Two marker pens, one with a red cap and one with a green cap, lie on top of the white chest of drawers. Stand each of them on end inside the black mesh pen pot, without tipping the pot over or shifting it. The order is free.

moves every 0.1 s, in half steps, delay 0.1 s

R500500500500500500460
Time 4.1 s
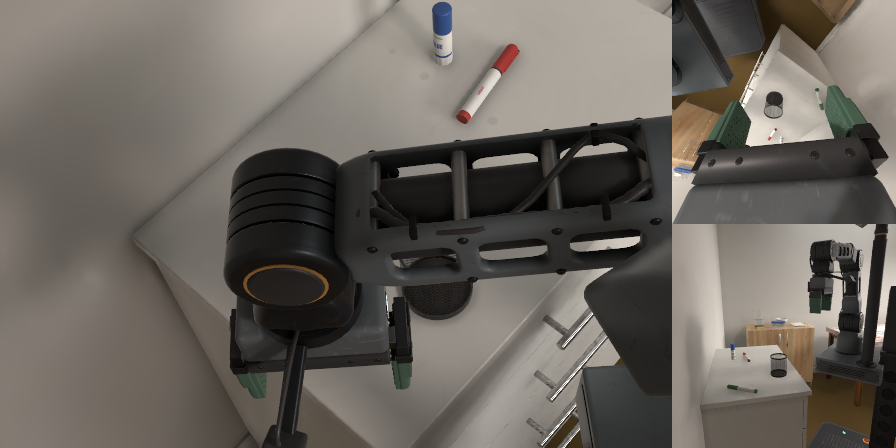C558 R480665322500600500400500498094e565614320

R497508507500500500460
R491520520502500501460
R481538540506498501500
R470556559510494502460
R464568569514492504468
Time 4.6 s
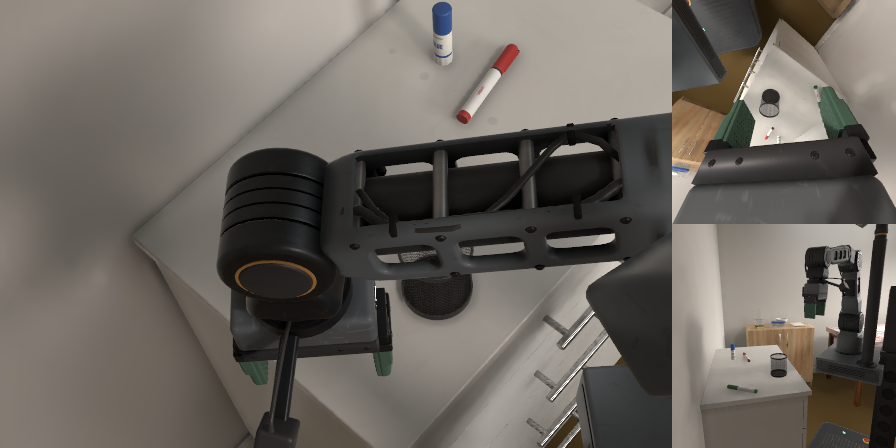C558 R477671329499600503400499497078e563614320

R464572574515492505500
R465572572517492505500
R465572570518492503500
R465572570516492503500
R465572570515494505500
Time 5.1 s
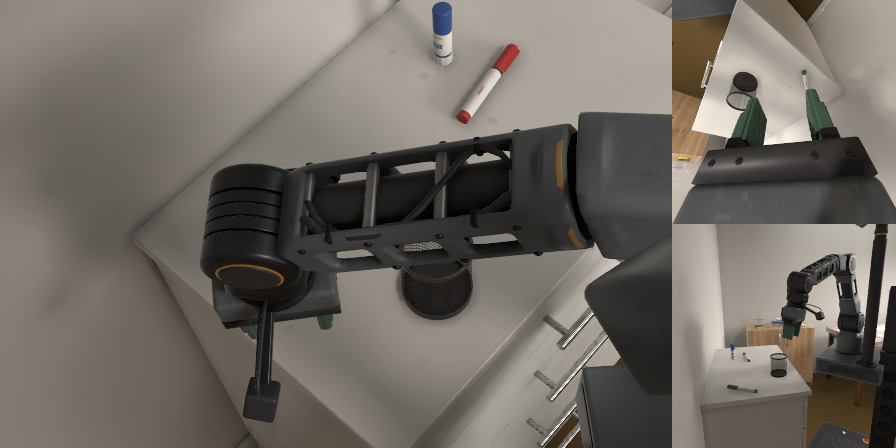C558 R468691348496598517401498489050e551619325

R465574570518494503500
R464576567518492503500
R465576566518492503500
R467576566518492503500
R468580564516492503500
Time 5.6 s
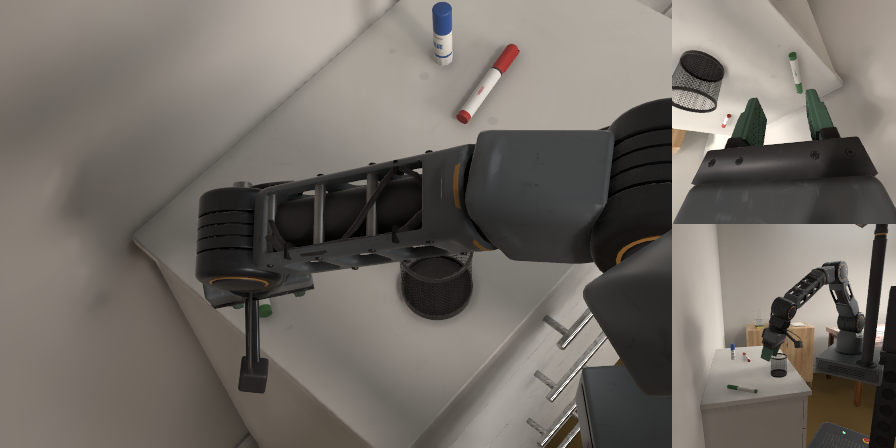C558 R458712367492594532402498482050e538628331

R469582561516492503500
R471580553516494503500
R477578542514494502500
R485564529510496502500
R492542514506498502500
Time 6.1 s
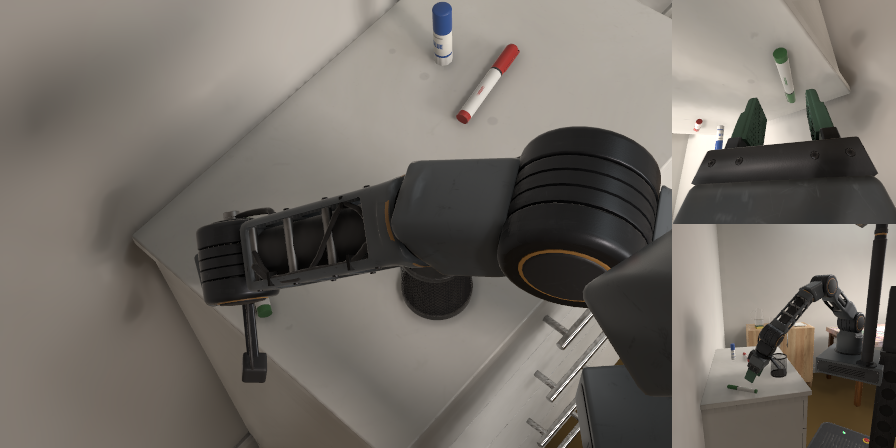C558 R451734382489589544403500476050e525643337

R496520505
hold
R500500500
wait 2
R500508500
R498522499
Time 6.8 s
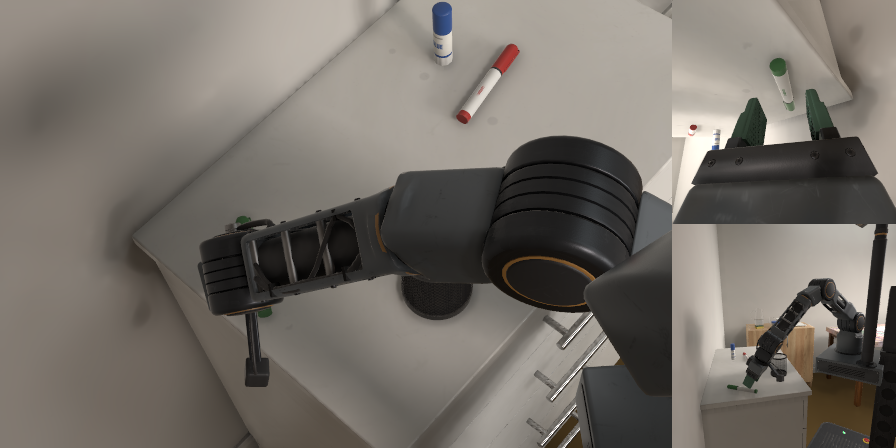C558 R450738383488588545403500476050e523647339

R498530499
R500532500500500500486
R500526500
R500518500
R500508500
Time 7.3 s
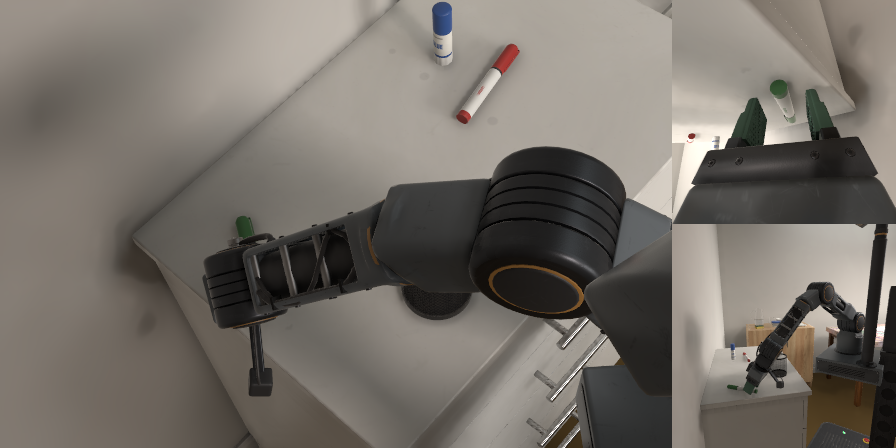C558 R450745383489588545403500476050e521651339

hold
R500502500
R500500500500500500464
hold
hold
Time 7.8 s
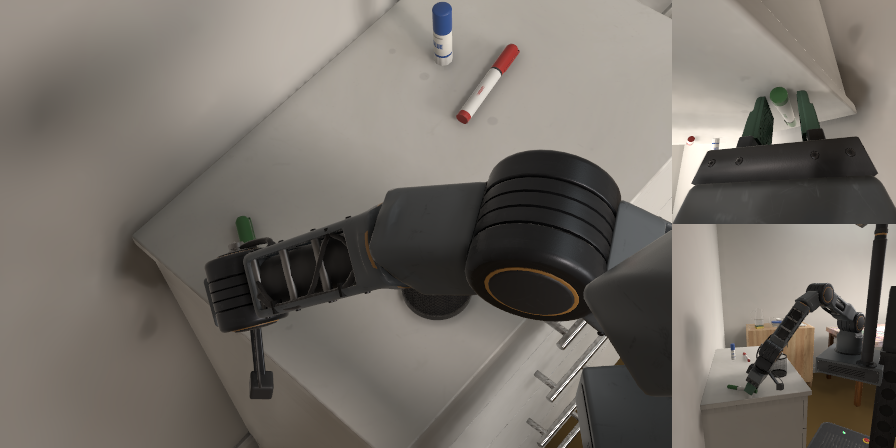C558 R450746383488588545403500476027e520652339

hold
R500500500
hold
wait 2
R505482498
R509464493497500501500
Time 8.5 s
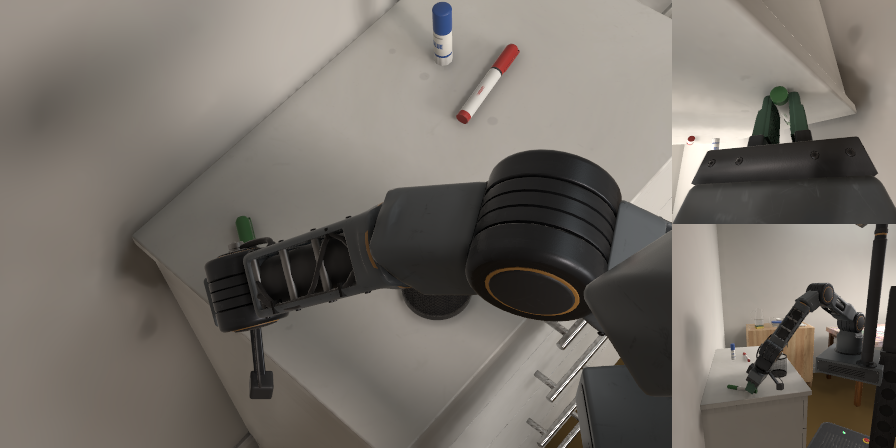C558 R450746383489588545403500476015e520651339

R518444488486504503500
R526432485474506504500
R530430487467506505500
R532436487465508505500
R532442487463508504500
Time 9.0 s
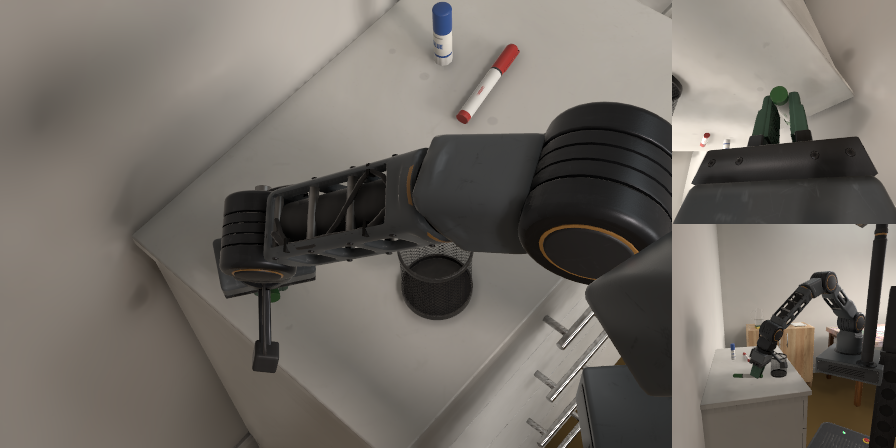C558 R456730379486595528402492480015e529639339

R533444488463508504500
R534446491463508504500
R534446491464508502500
R535448494464508502500
R537452496462508501500
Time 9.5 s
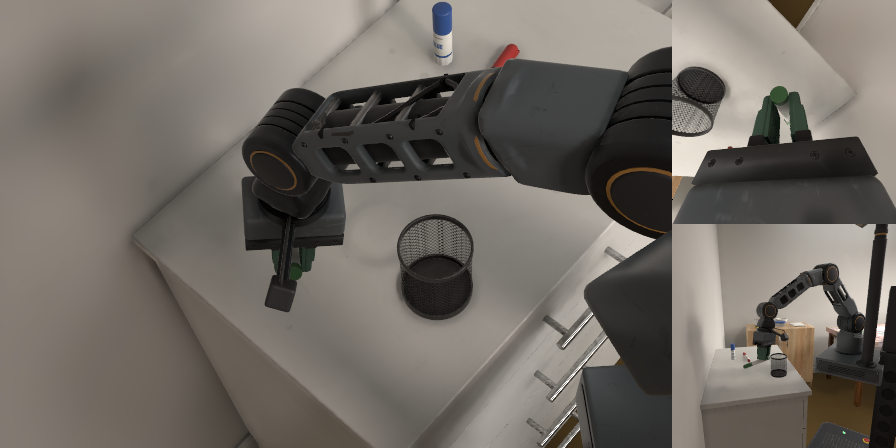C558 R465715376483599497402483492015e540630342

R538456497463508499500
R538456499463508499500
R538458499463506499500
R537460501465506500500
R538464503464506498500
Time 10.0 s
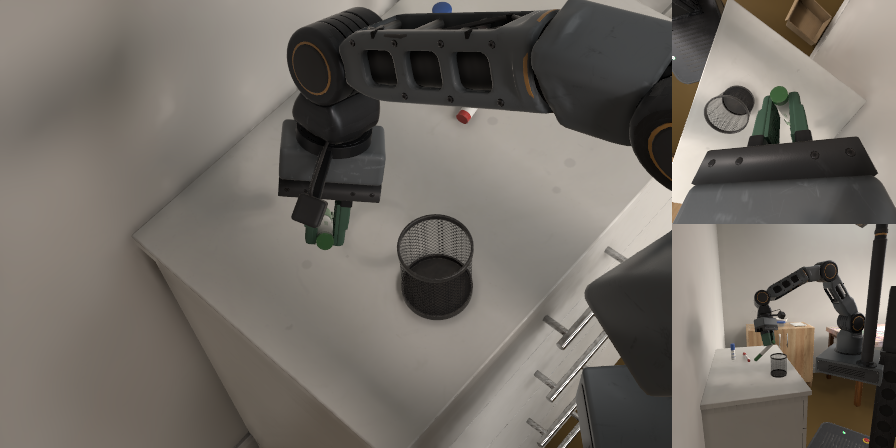C558 R475703375481592465402482505015e548626346

R538466503464506498500
R537468505464506498500
R539470506464506498500
R540474509464506498500
R538478508465506496500
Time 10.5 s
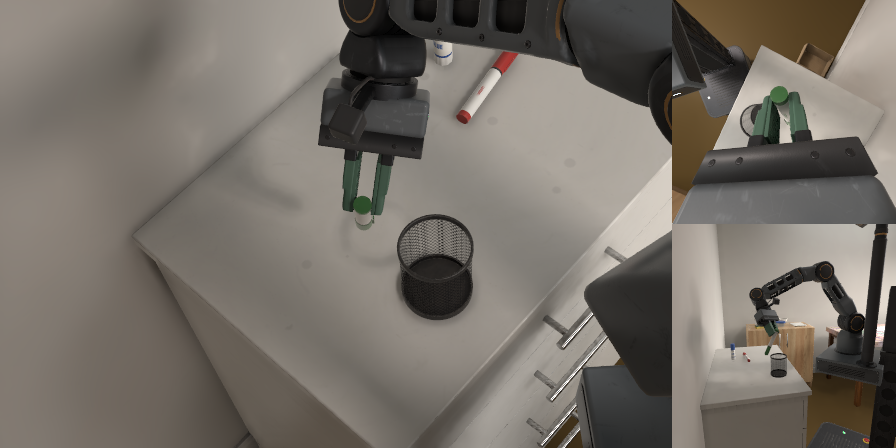C558 R486694377479575438402487516015e552626351

R538482508465504496500
R540484509465504496500
R539490506467502495500
R536496502472502494500
R529504499480502496500
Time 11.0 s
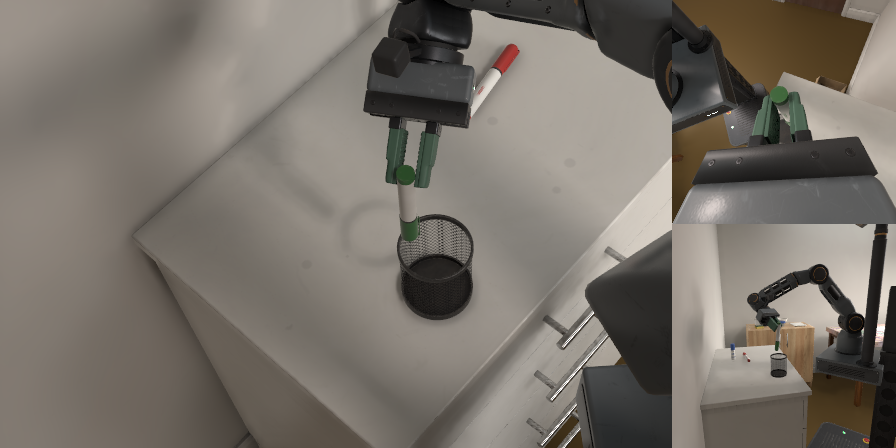C558 R497689378479553418403497523015e555629358

R523510497490500498500
R512508497
R503504499500500500500
hold
R500500500
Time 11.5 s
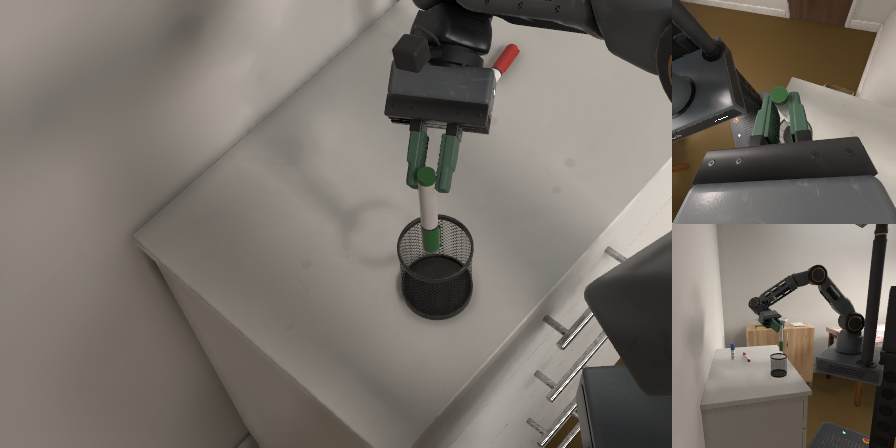C558 R501691378479547414403500524015e556629360

hold
R500502500
R502516501497500501500
R502534501
R502552501
R503566499499500502500
R503572499
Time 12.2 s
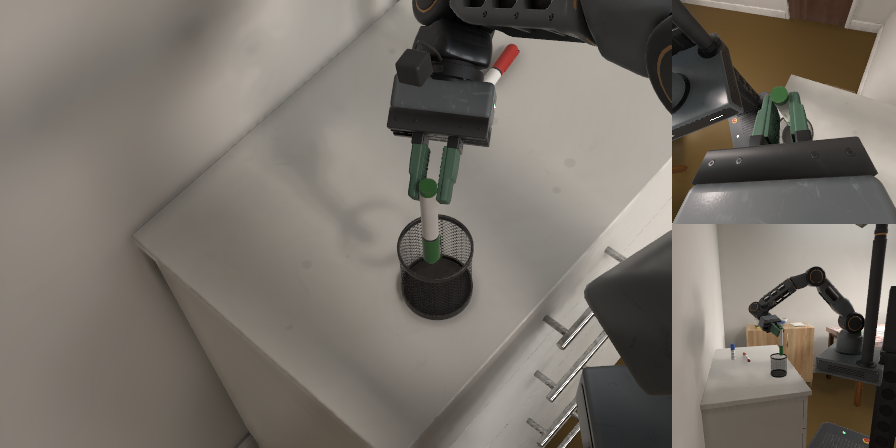C558 R501698378479546414403500524015e554632362

R500570500
R500562500
R500554500
R500542500
R500530500
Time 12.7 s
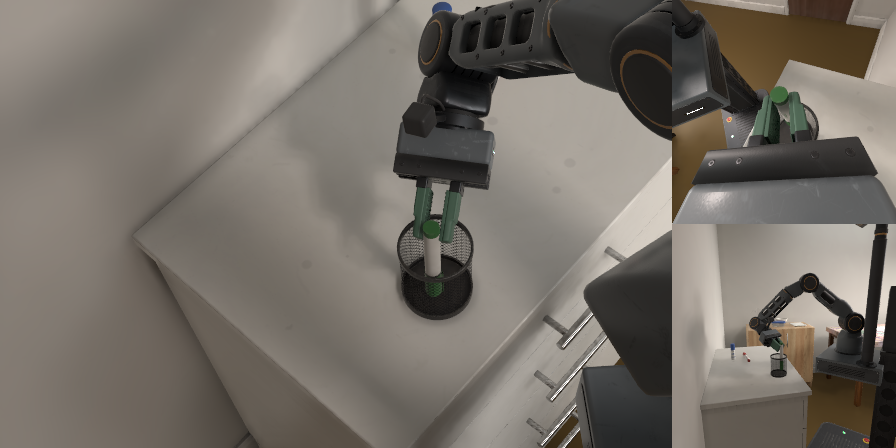C558 R501716378479545413403499524015e550640368

R500518500
R500512500500500500514
hold
hold
hold
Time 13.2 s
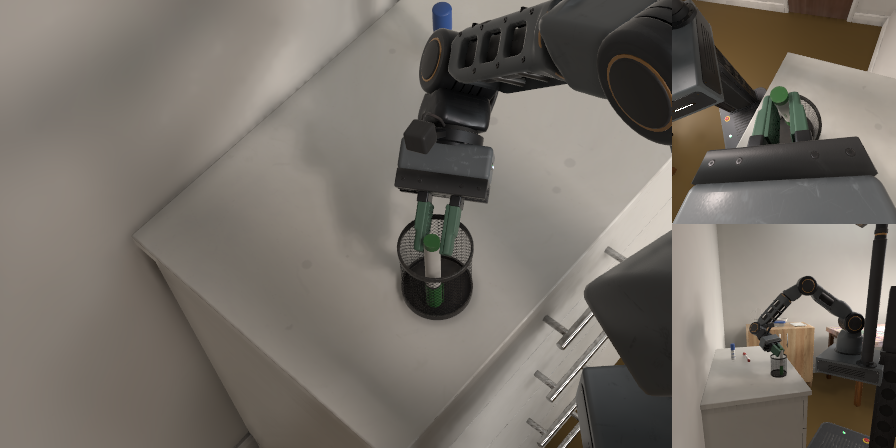C558 R501721378479545414403499524018e549642370

hold
hold
hold
hold
hold
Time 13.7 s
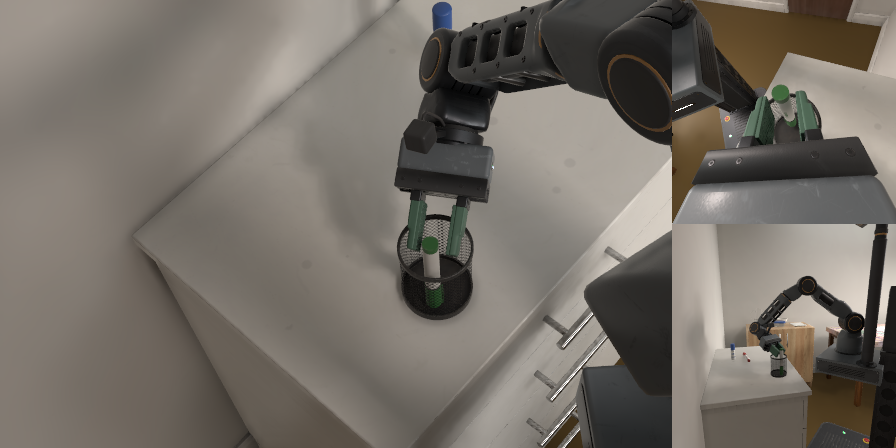C558 R501721378479546414403499524029e549642370

hold
hold
R503486512
R508472527503500499500
R512464547509500495500
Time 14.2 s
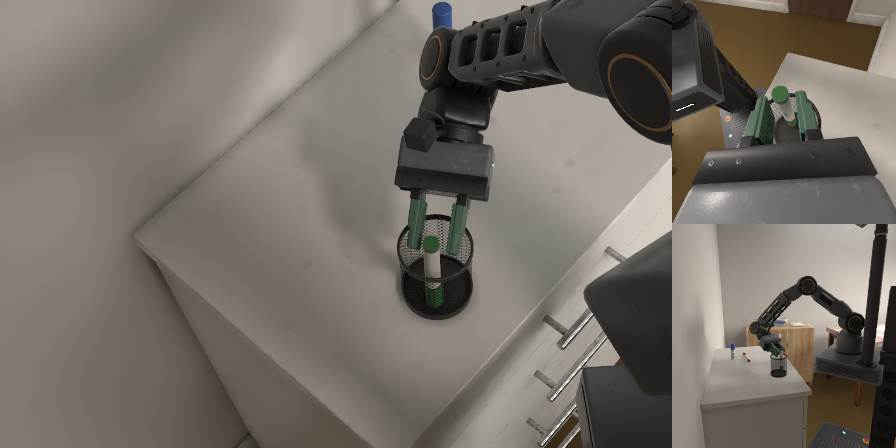C558 R501720379479546414403499524029e549642370

R514466563517502490521
R513478566526504485500
R512492562531504483500
R513502560531504483500
R512506562531506483500
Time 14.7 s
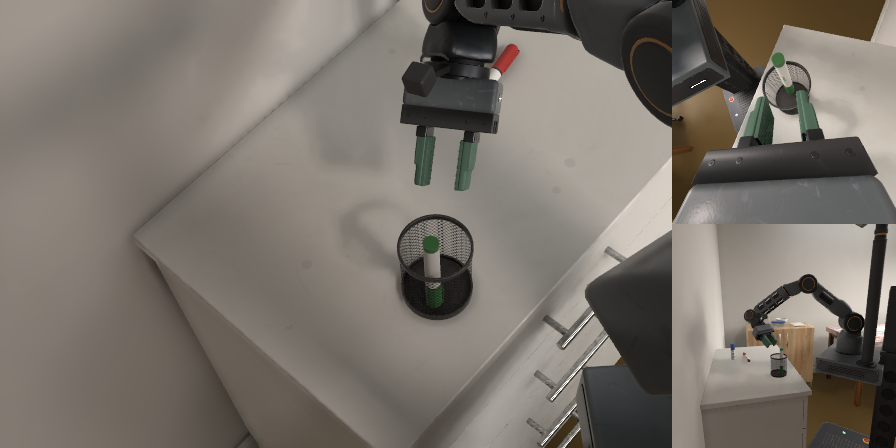C558 R505713394482563424404505526035e553640370

R512510562533506484500
R513514560533506484500
R513518560532506486500
R513522560534508486500
R511524559534508486500
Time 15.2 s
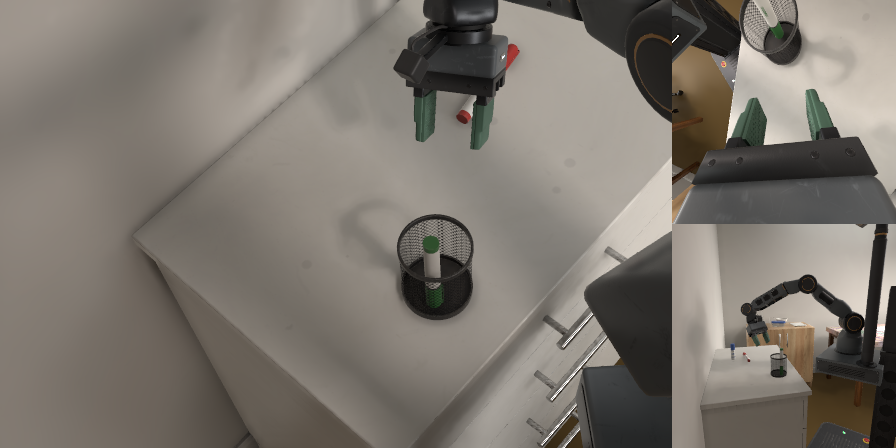C558 R509716412490584447407510534050e554641371

R512524558534508486500
R512528558534508486500
R511530555534508486500
R509532554533508488500
R509534554535508489500
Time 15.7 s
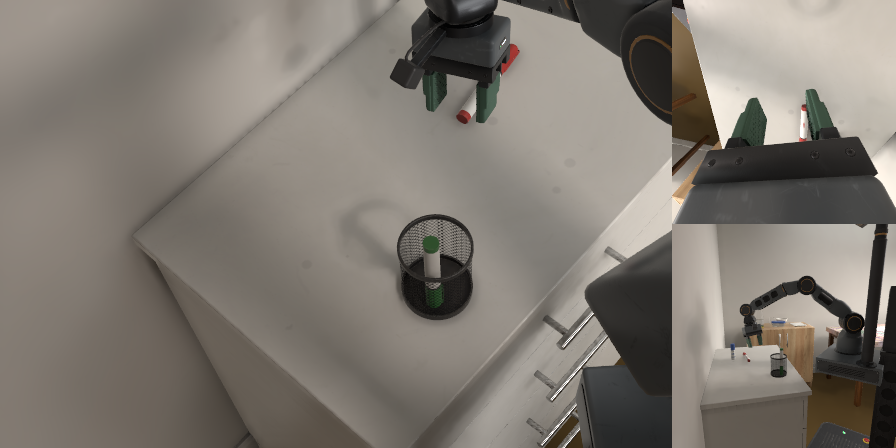C558 R512723428499597477411510545050e553642372

R511536550535508489500
R511538546535508489500
R510542543533508490500
R506542535527506492500
R504538521519504495500
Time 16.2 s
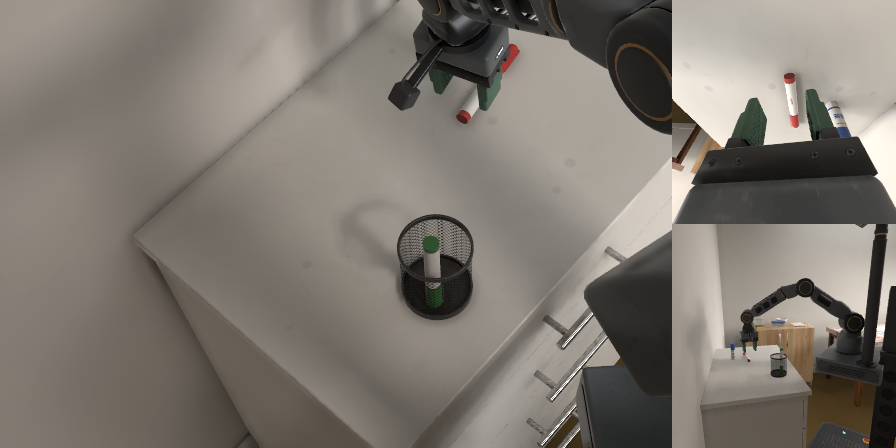C558 R515733442509599508416503554050e551645374

R502530510510502498500
R501516503504500500500
hold
hold
R500500500
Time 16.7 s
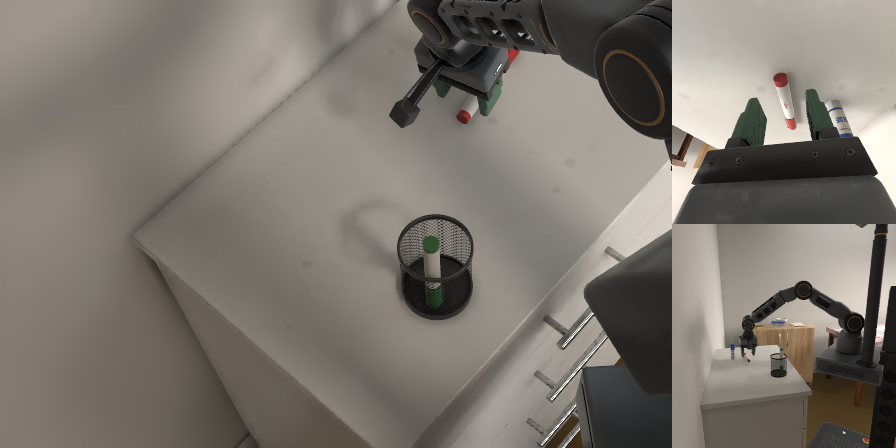C558 R516739445512598517417500556050e549648375

R500502500
R500514500
R502526501
R502530501
R500528500500500500486
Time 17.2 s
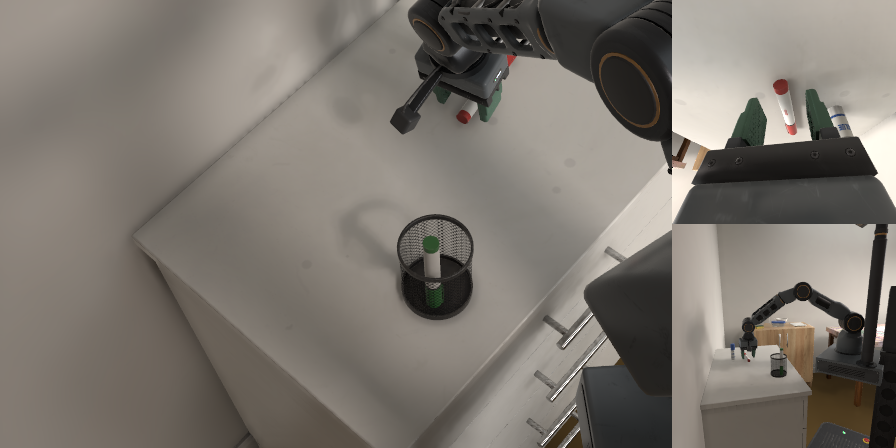C558 R516743445511598517417500556050e549649376

R500522500
R500514500
hold
R500502500
R500500500500500500464
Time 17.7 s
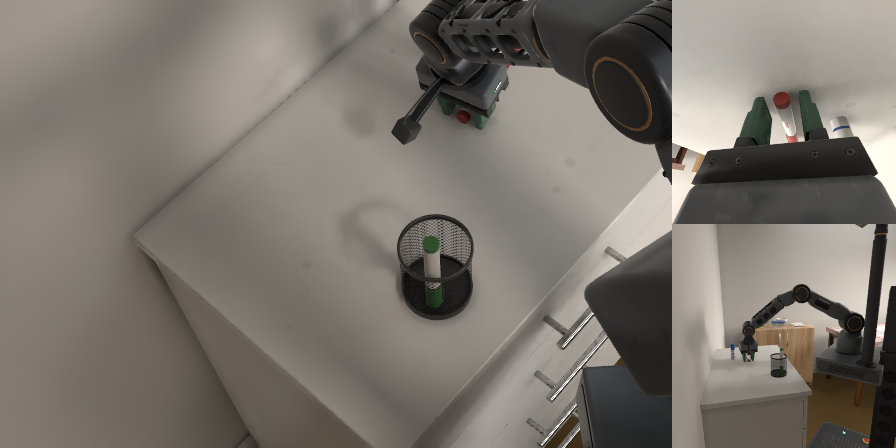C558 R516748445511598517417500556036e548652377

hold
hold
hold
hold
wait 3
R498484495
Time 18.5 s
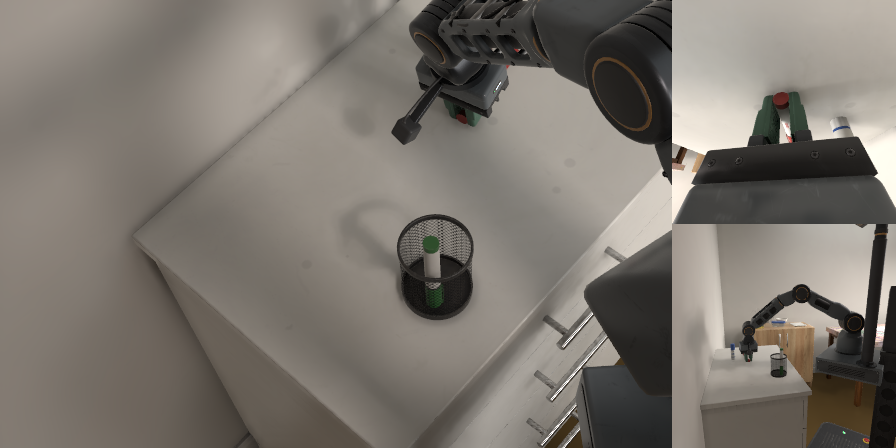C558 R516748445511598517417500556015e548652377

R495464487497500501500
R491440470489500506500
R488428453480500511500
R485424448474498515500
R485426448469498515500
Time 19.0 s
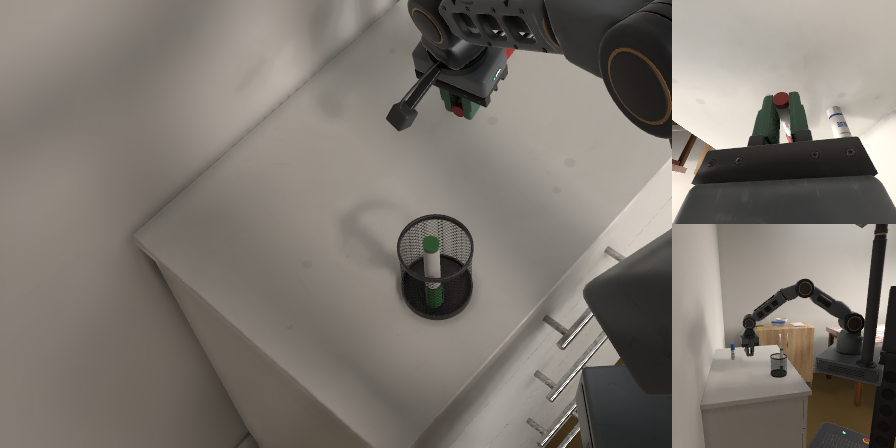C558 R514736439507599510417500556015e550644372

R485430448467498516500
R485432448466498518500
R489436450468498519500
R490438452469498517500
R489440454469498517500
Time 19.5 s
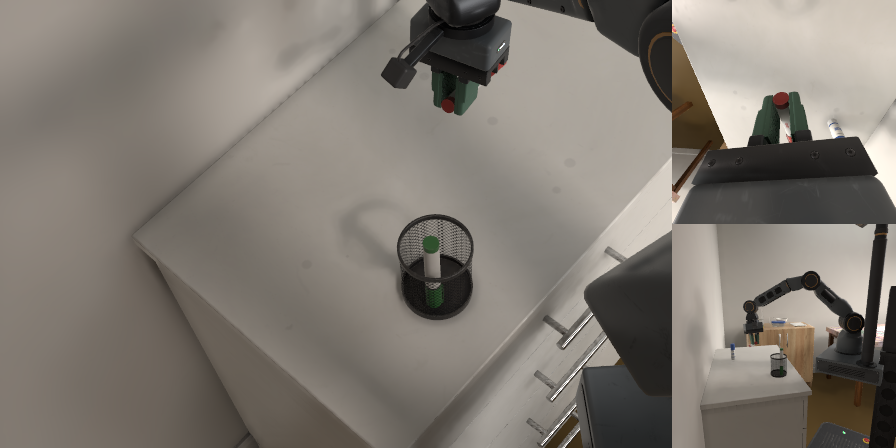C558 R510717425491598482416502554015e555635367

R489442454469498517500
R491446455468498519500
R492448457468500519500
R493450460468500519500
R493452460468498519500
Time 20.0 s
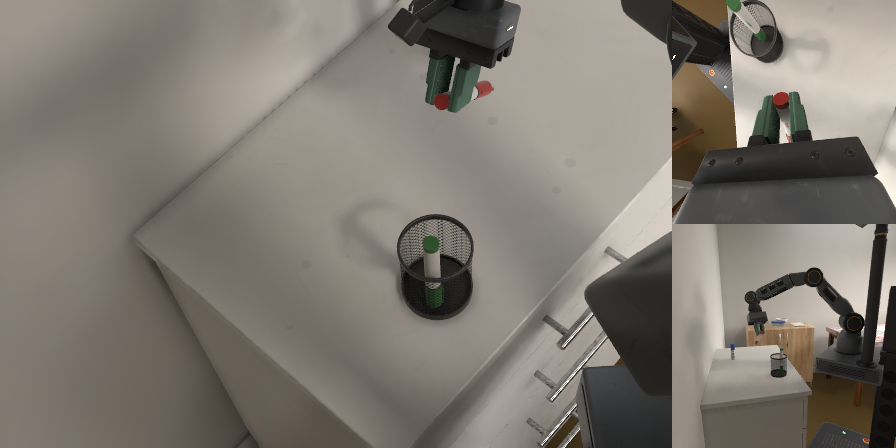C558 R507702412476586455414503552015e559632365

R495456461469498517500
R495460461469498517500
R495462461468498519500
R496464463468500519500
R497466466471500518500
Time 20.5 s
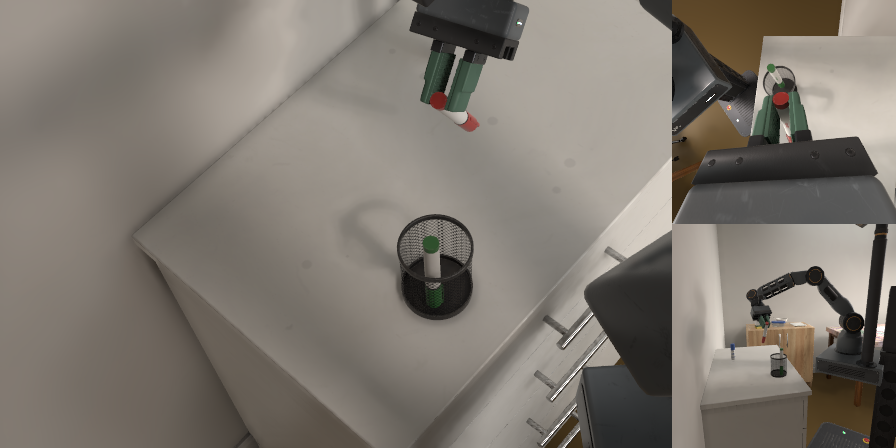C558 R505690401464564432413503549015e561630364

R498470464471498518500
R496474463470498520500
R495480465470500520500
R496486463471500516500
R496492463477500514500
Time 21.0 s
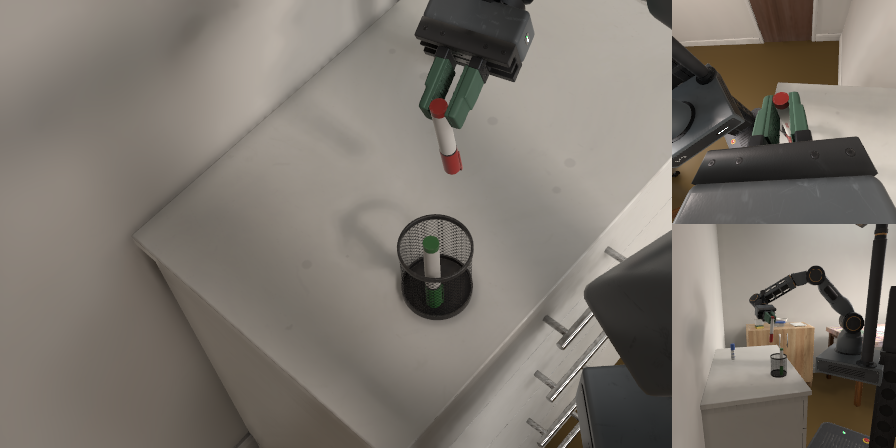C558 R504682391455535418412500548015e562630364

R494500469485500509500
R495506476494500504500
R497506488497500501500
hold
hold
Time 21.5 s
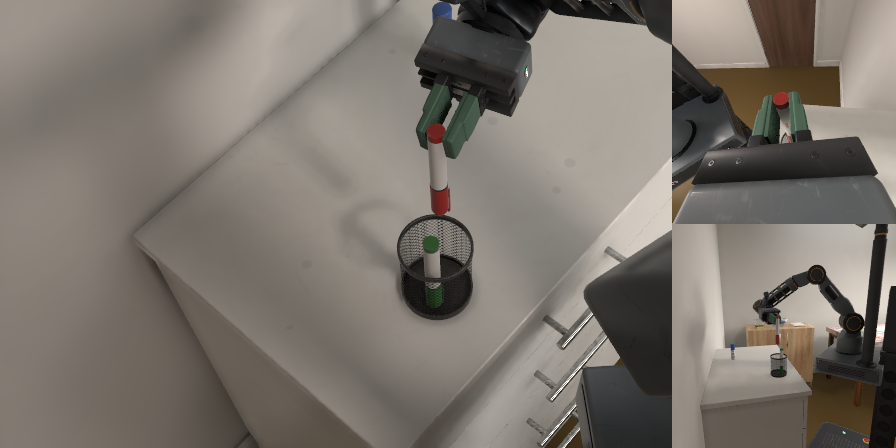C558 R503682384453521414412500548015e562629363

hold
R502520501499498502500
R502542501
R499566502497500501500
R500582500
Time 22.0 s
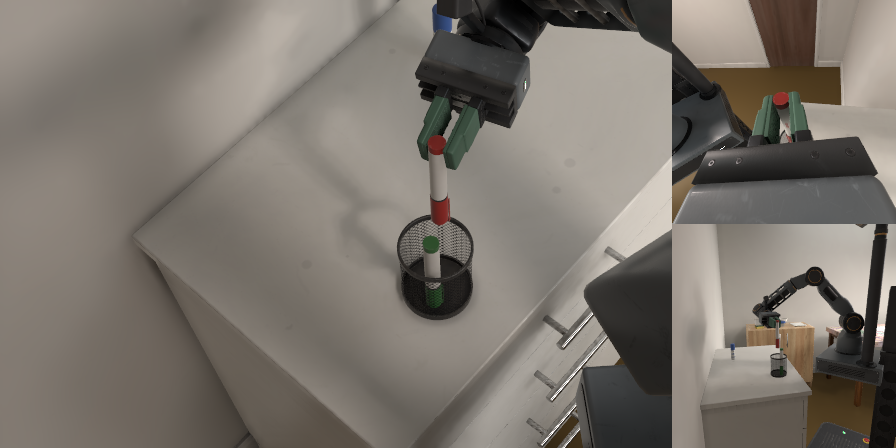C558 R503688384453520414412499547015e560631365

R502588501
R502584501
R501574498
R500564500
R500550500
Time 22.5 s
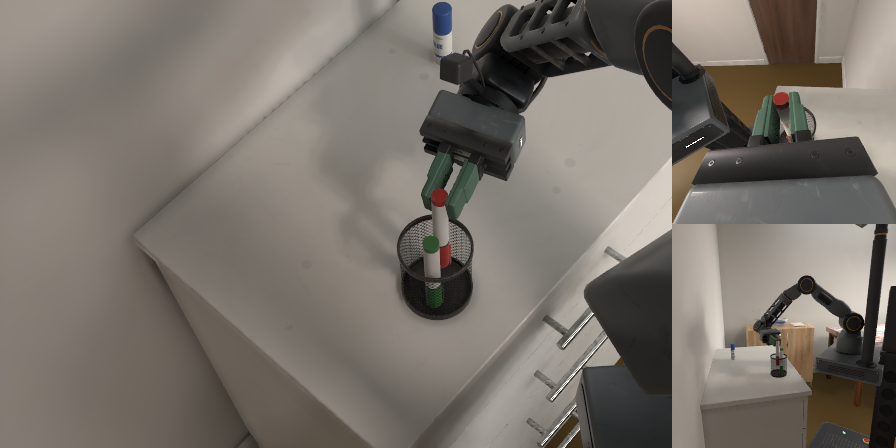C558 R503711384453519414412500548015e556641373

R500536500
R500524500
R500514500500500500514
R500506500
hold
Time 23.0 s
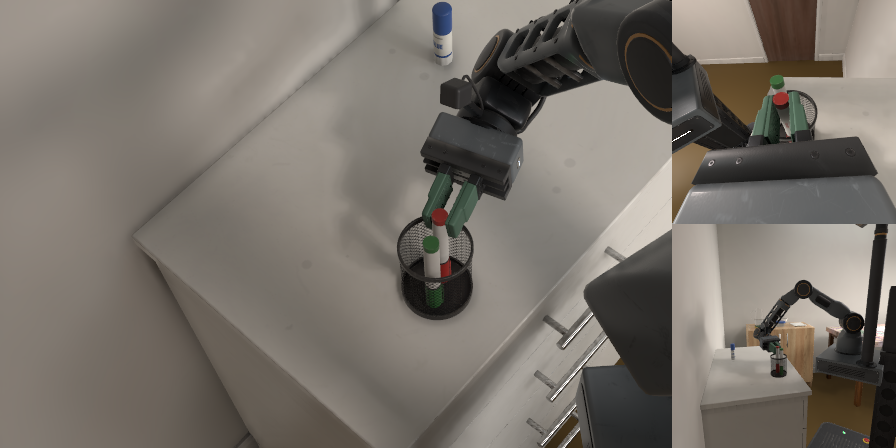C558 R503719384453519414412500548015e554647377

hold
hold
hold
hold
hold
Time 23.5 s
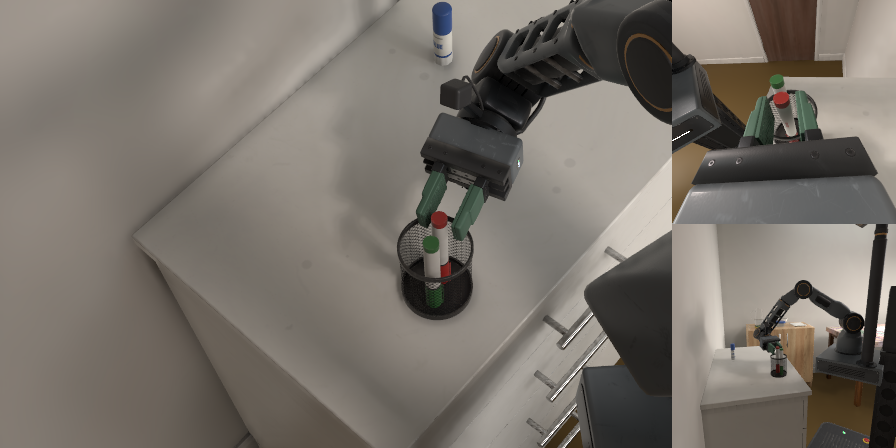C558 R503719384453519414412500548029e554647377

hold
R507484509
R513466521500500500540
R517438531
R516416533
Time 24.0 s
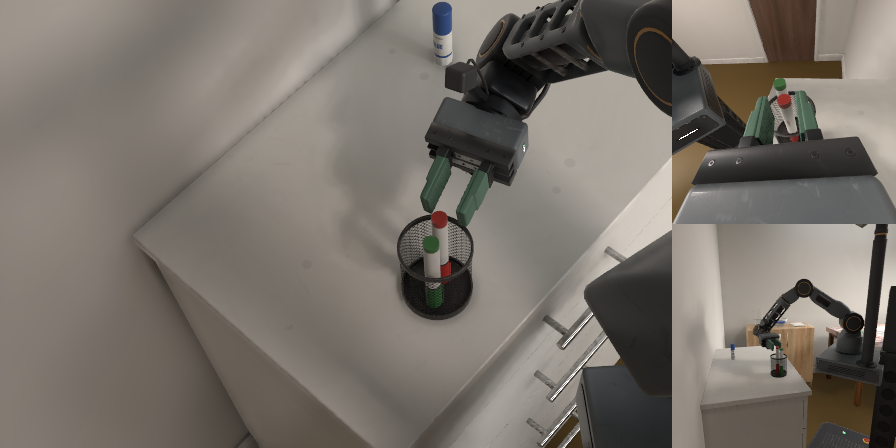C558 R505713387453519414412500548029e555645377

R513408525
R509414515500500500500
R504438506
R501462503
R499482502
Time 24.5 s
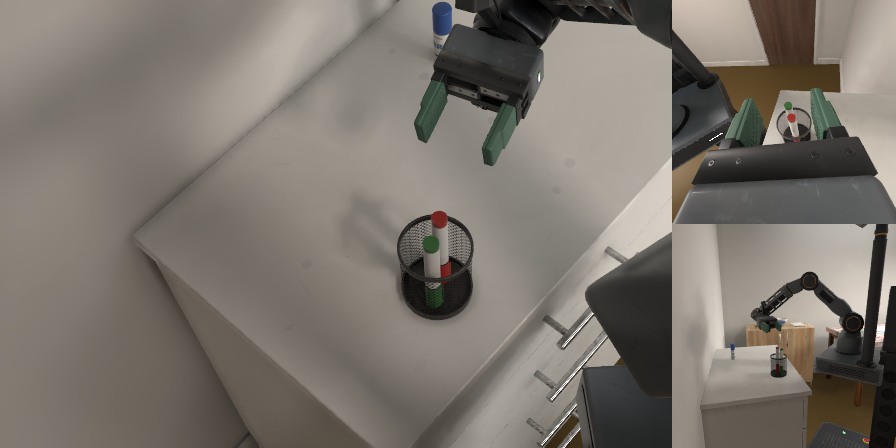C558 R508693392453520414412500548065e561637371

hold
hold
hold
hold
hold
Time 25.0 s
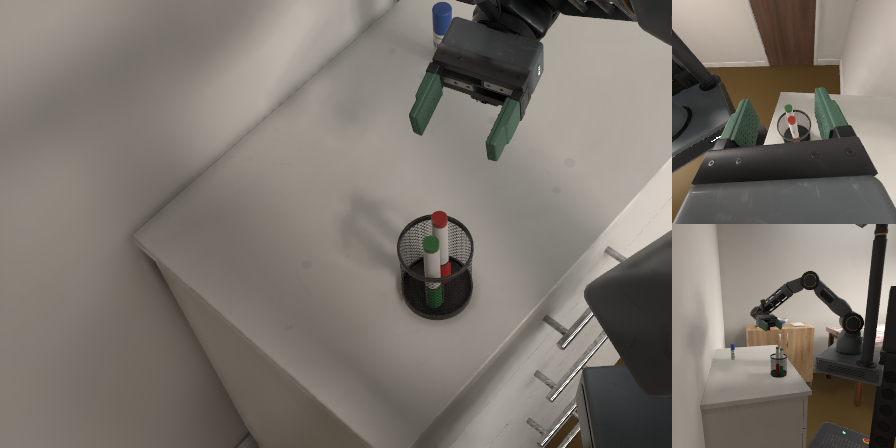C558 R507691392453520414412500548069e561636371

hold
hold
hold
hold
hold
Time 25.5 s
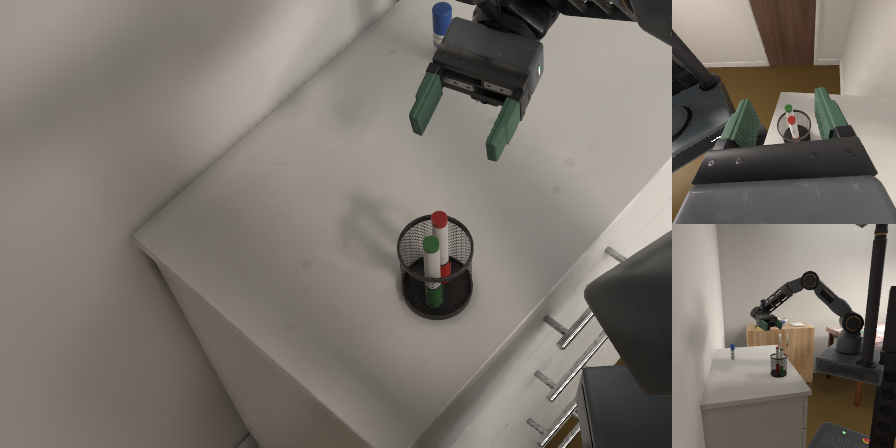C558 R507691392453519414412500548069e561636371

done
